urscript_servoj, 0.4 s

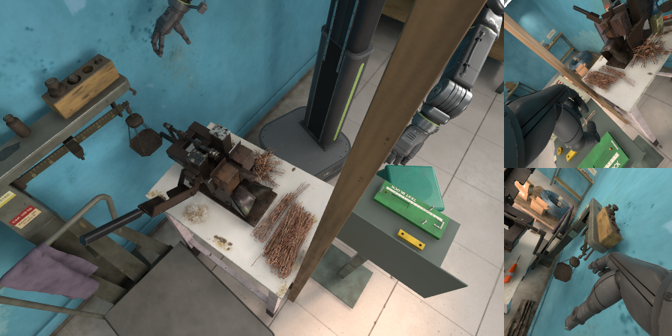R joints 31 19 -39 98 11 -81 40, 559 -102 296, 0 0 -100, 100 0 0, 81, tips 13 -10 103, 18 89 104, 3 90 105, -11 90 102, -24 88 86. L joints -52 31 42 105 68 -43 -26, 227 528 209, 0 -1 -100, -99 -14 0, 9, tips 15 -24 90, 15 -55 92, 5 -37 63, -9 -34 56, -18 -33 50. Torso joints 944. Base. Camera 769 710 925, -25 -43 -87, -85 53 -2
servoj([0.5387, 0.3374, -0.6841, 1.7138, 0.1907, -1.4137, 0.7014]) # right
rq_move(0) # right
set_thumb([0.013, -0.010, 0.103]) # right
set_index([0.018, 0.089, 0.104]) # right
set_middle([0.003, 0.090, 0.105]) # right
set_ring([-0.011, 0.090, 0.102]) # right
set_little([-0.024, 0.088, 0.086]) # right
servoj([-0.9006, 0.5408, 0.7352, 1.8296, 1.1815, -0.7469, -0.4614]) # left
rq_move(225) # left
set_thumb([0.015, -0.024, 0.090]) # left
set_index([0.015, -0.055, 0.092]) # left
set_middle([0.005, -0.037, 0.063]) # left
set_ring([-0.009, -0.034, 0.056]) # left
set_little([-0.018, -0.033, 0.050]) # left
set_torso([0.944])
set_base([0.000, 0.000, 0.0000])

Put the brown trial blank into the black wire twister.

servoj([-0.9002, 0.5345, 0.7248, 1.7746, 1.2178, -0.7153, -0.5266]) # left
set_little([-0.018, -0.033, 0.051]) # left
